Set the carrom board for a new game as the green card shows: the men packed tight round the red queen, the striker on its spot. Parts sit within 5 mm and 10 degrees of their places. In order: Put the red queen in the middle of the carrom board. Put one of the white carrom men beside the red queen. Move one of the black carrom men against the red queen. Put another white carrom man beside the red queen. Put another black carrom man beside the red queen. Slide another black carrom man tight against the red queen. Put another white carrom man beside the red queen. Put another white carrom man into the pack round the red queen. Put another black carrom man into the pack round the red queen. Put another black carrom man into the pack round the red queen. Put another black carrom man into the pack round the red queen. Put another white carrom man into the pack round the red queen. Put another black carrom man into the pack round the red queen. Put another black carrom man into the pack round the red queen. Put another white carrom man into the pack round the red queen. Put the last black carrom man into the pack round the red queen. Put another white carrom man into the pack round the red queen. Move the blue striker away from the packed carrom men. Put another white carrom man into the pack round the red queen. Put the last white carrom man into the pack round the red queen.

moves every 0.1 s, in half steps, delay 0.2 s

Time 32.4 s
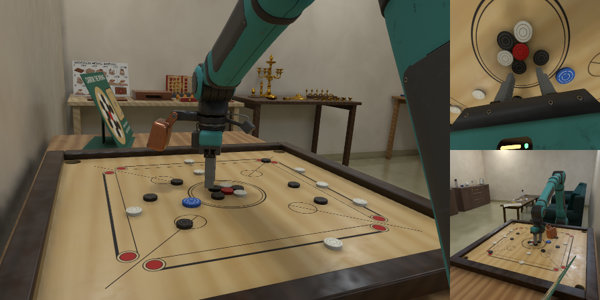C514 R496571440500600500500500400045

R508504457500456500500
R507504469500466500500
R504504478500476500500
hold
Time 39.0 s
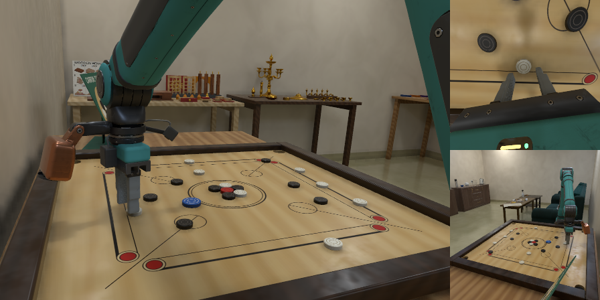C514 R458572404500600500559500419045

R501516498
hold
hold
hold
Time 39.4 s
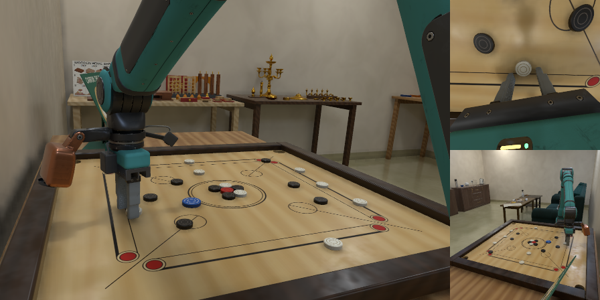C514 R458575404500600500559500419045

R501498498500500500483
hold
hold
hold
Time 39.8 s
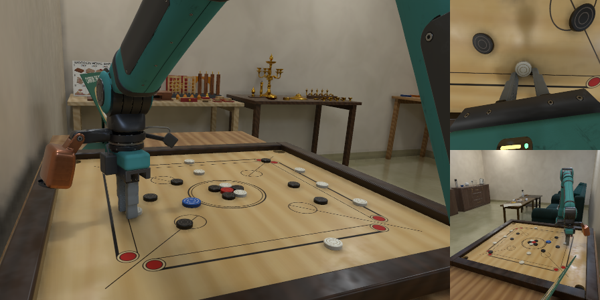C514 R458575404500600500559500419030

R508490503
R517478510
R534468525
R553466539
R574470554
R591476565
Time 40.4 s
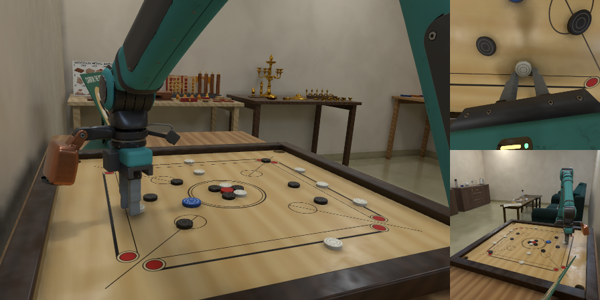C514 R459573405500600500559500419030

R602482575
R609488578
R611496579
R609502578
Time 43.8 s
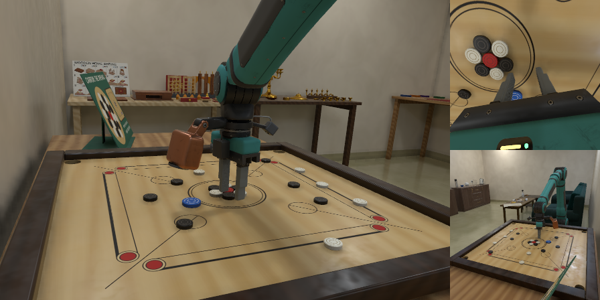C514 R511570419500600500559501419045

R611498383
R611502383
R608506383
R605508388
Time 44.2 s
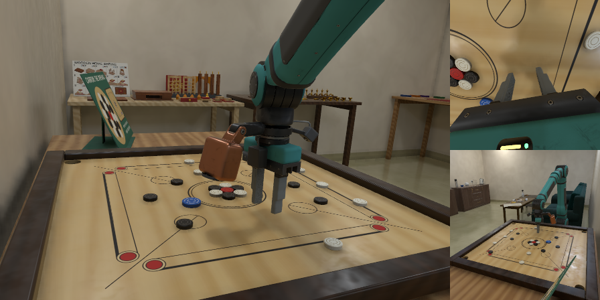C514 R527569402499600501559501419045

R595510398
R581510413
R559508437
R538506458
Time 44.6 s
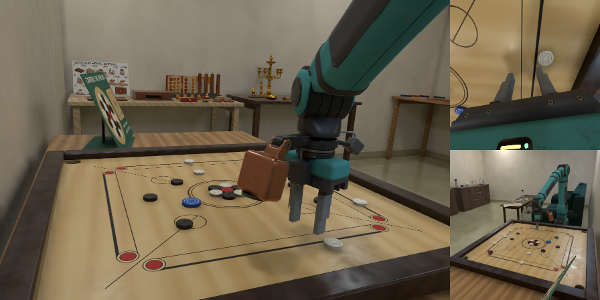C514 R542571386499600501559501419045

R521502475
hold
hold
hold
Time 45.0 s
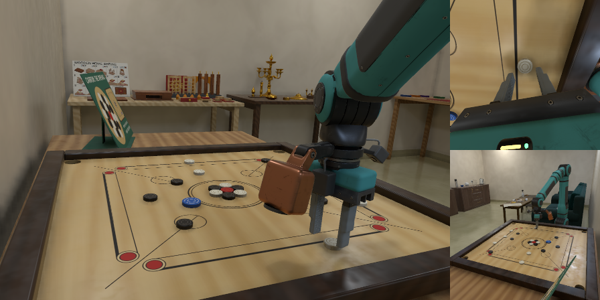C514 R549572380500600500559500419045

hold
R500508497
R500518497
R500520497
R500516500
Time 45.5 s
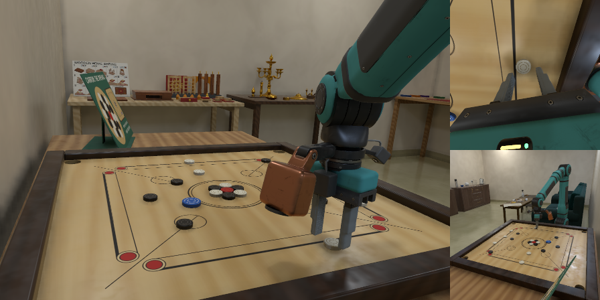C514 R549572379500600500559500419045

hold
hold
hold
R500498497500500500482
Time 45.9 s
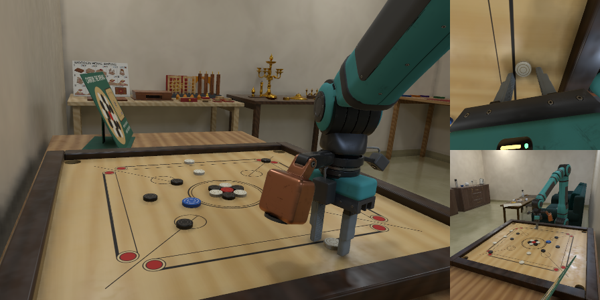C514 R549575379500600500559500419045

hold
hold
hold
R497496500
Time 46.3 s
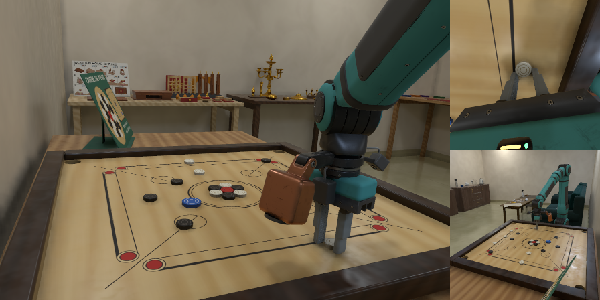C514 R549575379500600500559500419030

R491486508
R480474517
R461468536
R444470553
R427476573
R414482583
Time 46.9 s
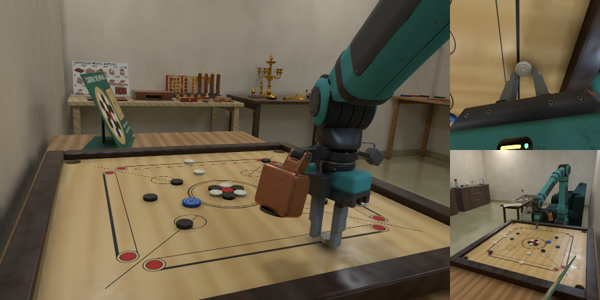C514 R547573381500600500559500419030

R407486590
R401490594
R400494596
R400498596
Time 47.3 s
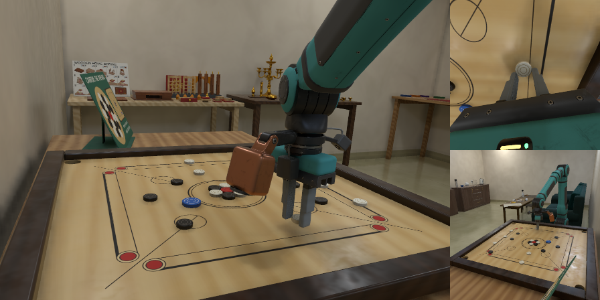C514 R535570393500600500559499419030

R401504594
R406508592
R414510583
R426510570
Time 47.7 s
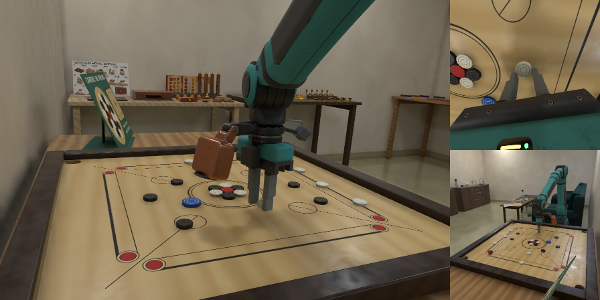C514 R520569407500600499559499419030

R446508550
R464506533
hold
hold
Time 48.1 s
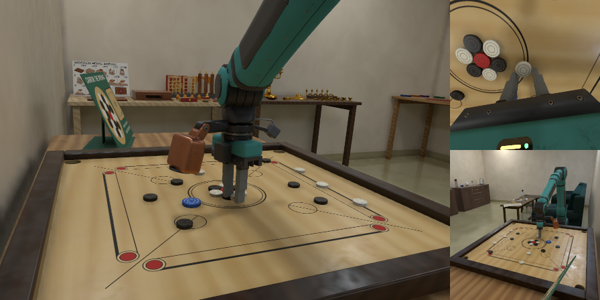C514 R508571419500600500559499419030

hold
hold
R500508500
R502518501
R501520506
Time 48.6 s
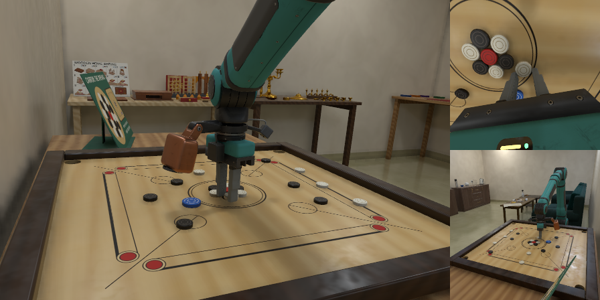C514 R506572421500600500559500419030

R500516507
R500508507
R499502504500500500515
hold
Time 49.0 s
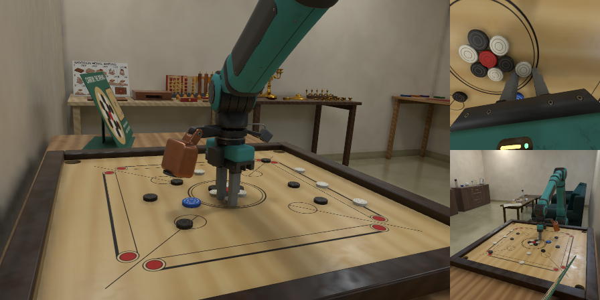C514 R506574422500600500559500419030

hold
hold
R500496497
R492486491
R480474480
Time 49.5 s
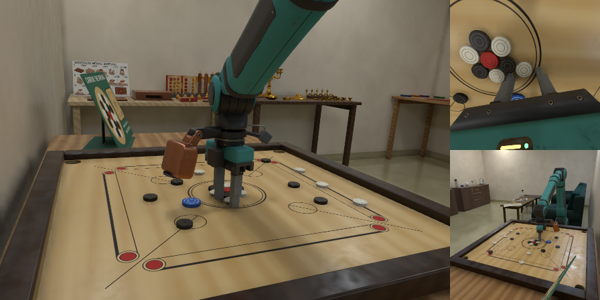C514 R506575423500600500559500419045

R465466460
R453466439
R443472419
R435478405
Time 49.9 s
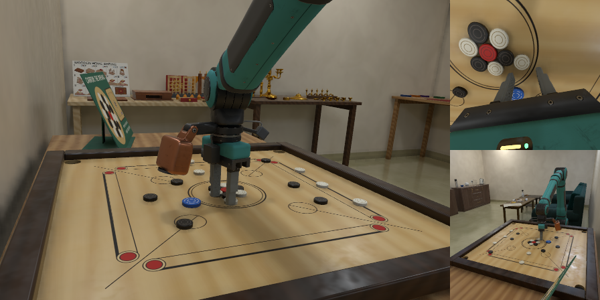C514 R503572420500600500559500419045

R430490396
R430498396
R434508404
R444510417
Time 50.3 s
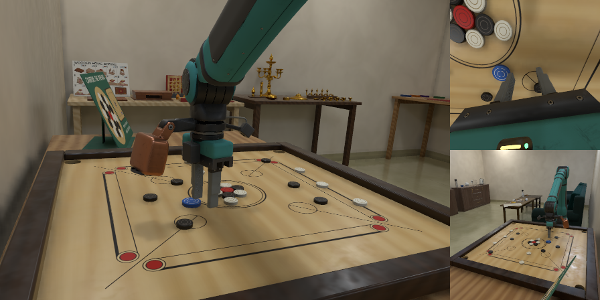C514 R493569406500600500559500419045

R461512439
R475508459
R487504478
hold
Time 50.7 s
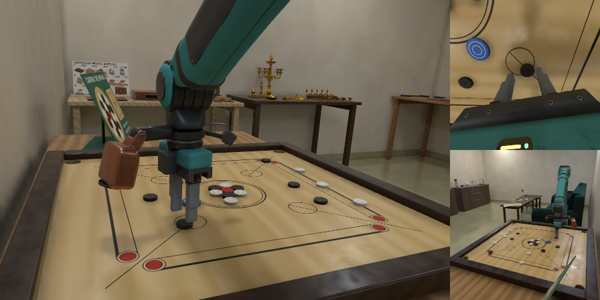C514 R485571394500600500559500419045

hold
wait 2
R501510498
R501520496500498500500
R501522496
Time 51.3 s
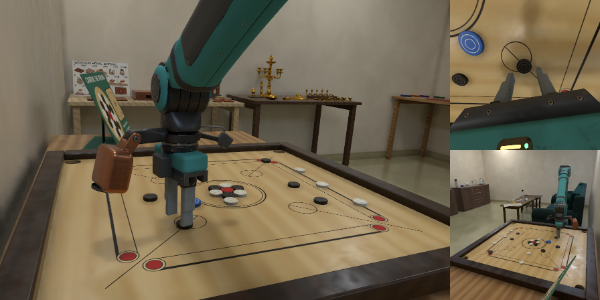C514 R484572392500600500559500419045

R501518496
R501508498
hold
hold
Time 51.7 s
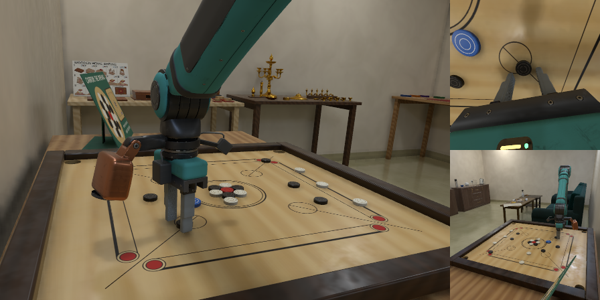C514 R484575392500600500560500420045

R501498498500500500483
hold
hold
hold
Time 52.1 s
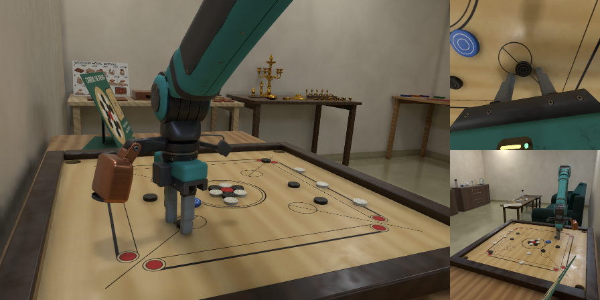C514 R484575392500600500560500420035

R504490505
R508478516
R516468535
R525464556
R534470578
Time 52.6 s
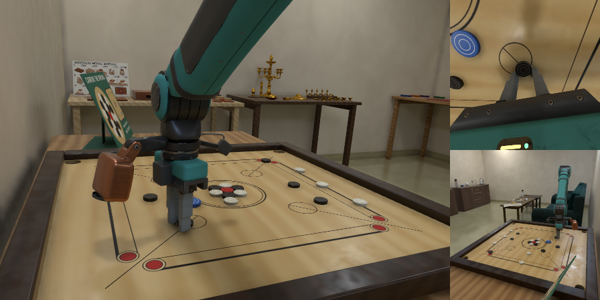C514 R484574393500600500560500420030

R539476594
R545486604
R547496608
R546502602
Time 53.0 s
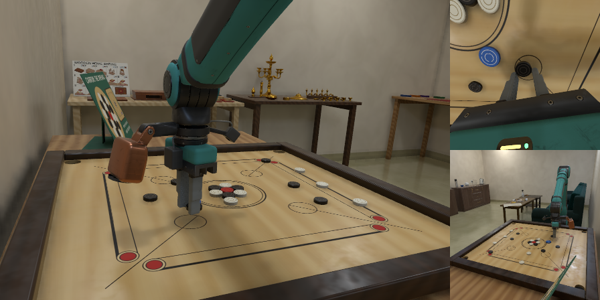C514 R488570403500600499560500420030

R542510591
R533512572
R523510550
R513508530
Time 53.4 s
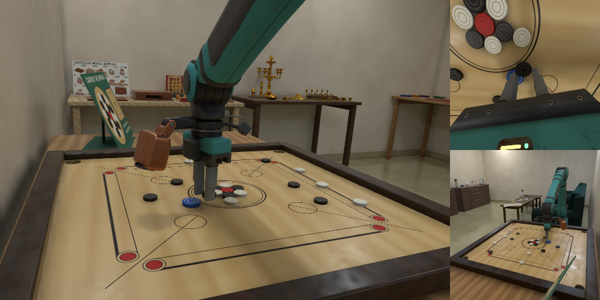C514 R495570418500600499560499420030

hold
hold
R502498501
hold
